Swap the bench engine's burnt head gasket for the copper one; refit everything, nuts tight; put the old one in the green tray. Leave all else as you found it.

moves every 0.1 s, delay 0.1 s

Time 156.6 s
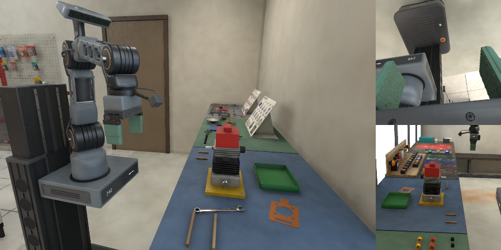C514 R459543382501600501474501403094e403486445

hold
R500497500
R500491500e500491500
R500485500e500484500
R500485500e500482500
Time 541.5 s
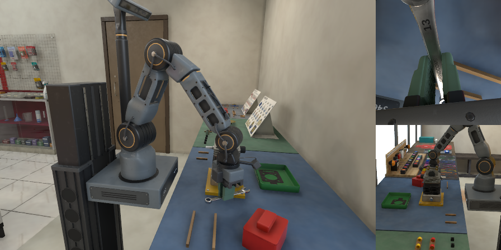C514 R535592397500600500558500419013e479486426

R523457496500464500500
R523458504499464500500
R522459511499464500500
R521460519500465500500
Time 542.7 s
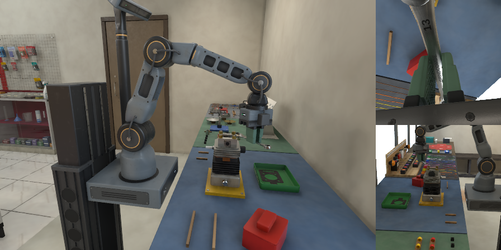C514 R557561417500600500593500537013e478484435

R500505499
hold
hold
R499500501
R498500503
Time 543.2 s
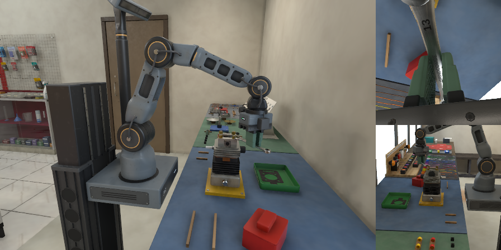C514 R557561417500600500593500536013e478484435

R498500505500498500500
R499500505500497500500
R497500503501501500500
R494500501501505500500
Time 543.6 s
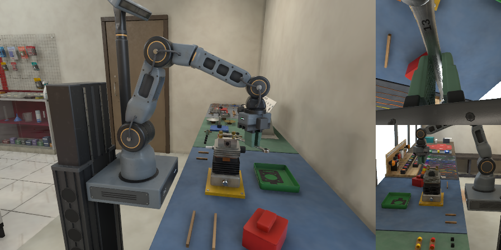C514 R556561419500600500592500538013e477484435

R495499502500503500500
R498499504500499500500
R500500503
R500500500500499500500
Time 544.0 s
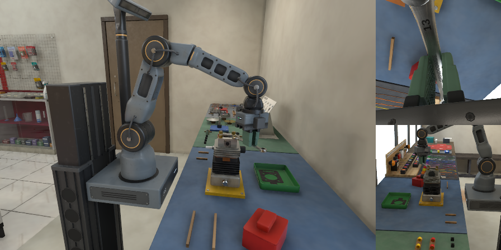C514 R554561420500600500593500536013e476483436

hold
R500500500
hold
R499500502
R497499503500501500500
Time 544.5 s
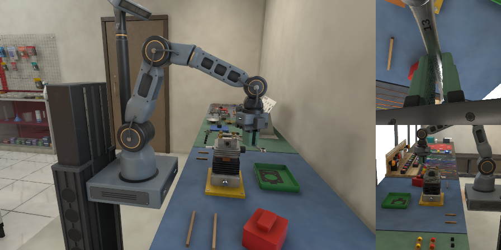C514 R554561420500600500593500536013e476483436

R494499500500506500500
R491500497500512500500
R489500497500515500500
R488500498500516501500
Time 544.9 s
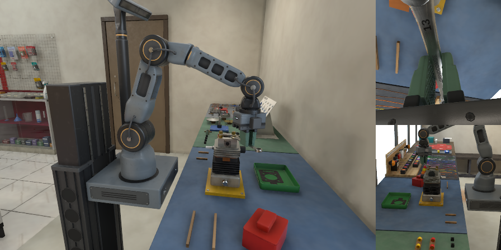C514 R550561420501600500598499520013e473482436

R488500498500516501500
R488500499500516501500
R487500500500516500500
R487500500500516500500
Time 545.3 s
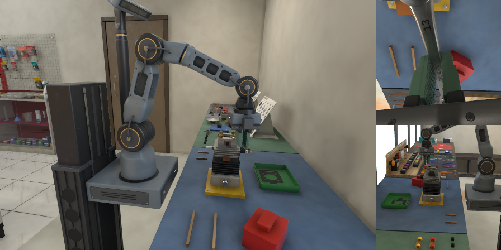C514 R546561419501600500600499497013e469481437

R487500501500516500500
R487500502500516500500
R487500503500516501500
R487500504500517501500
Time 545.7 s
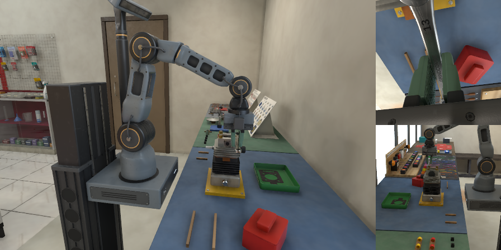C514 R541561419501600500597499475013e464480438

R487500504500517501500
R487500505500517500500
R487500506500517500500
R488500506500516501500
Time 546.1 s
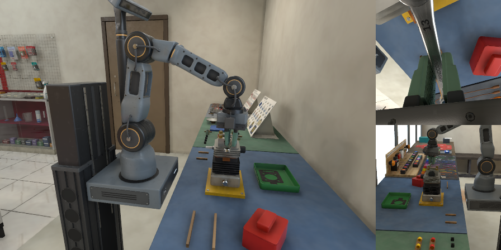C514 R536561421501600500589499454013e459480439

R492500505501510501500
R496500503501505501500
hold
hold
R500500500500499501500
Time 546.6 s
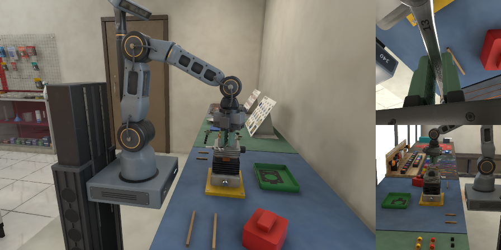C514 R535561421501600500586499450013e458479439

R502500497500496501500
R502500491500496500500
R499498486
R498489489
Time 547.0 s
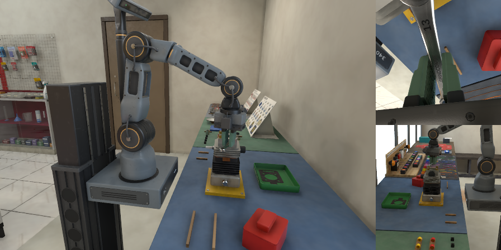C514 R535561418500600500588500453013e459480439

R497482498500501500500
R488487514500507500500
R477495527500513500500
R471499533500516500500
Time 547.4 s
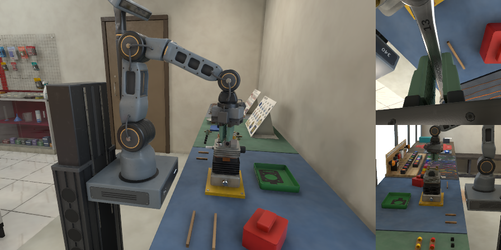C514 R530556423500600500583499444013e452479441

R471500534500517500500
R471501534501517500500
R472502531501516500500
R482509520501510500500
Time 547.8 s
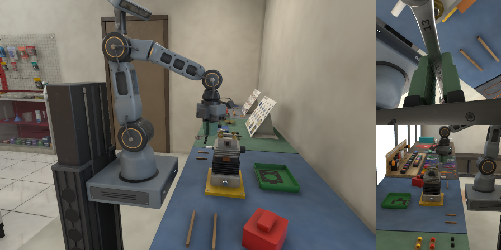C514 R518557437501600500567499426013e437480442

R494517507
R501514501
hold
hold
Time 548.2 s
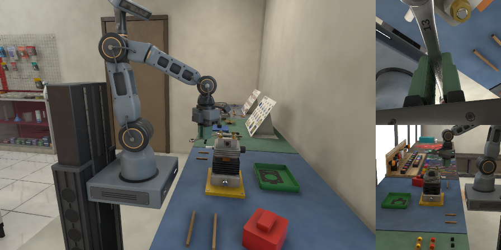C514 R517561439500600500565500424013e438480441

hold
R501500501
R503500503
R504500503500498500500
R504499502500497500500
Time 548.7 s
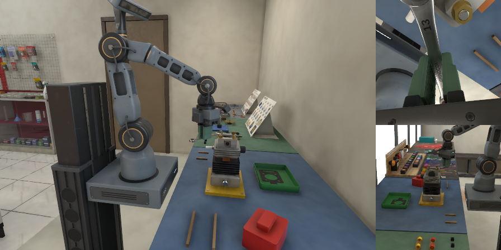C514 R518562440500600500565500424013e439480441

R501499504500501500500
R499500506500505500500
R500500505500503500500
R503500502500498500500
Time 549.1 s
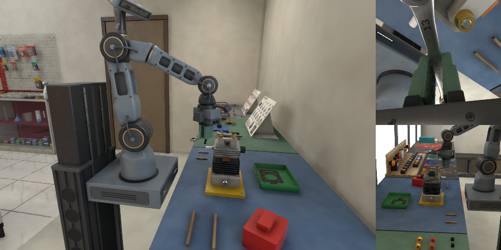C514 R518561441500600500563500423013e439480441

hold
hold
R500499500
hold
hold
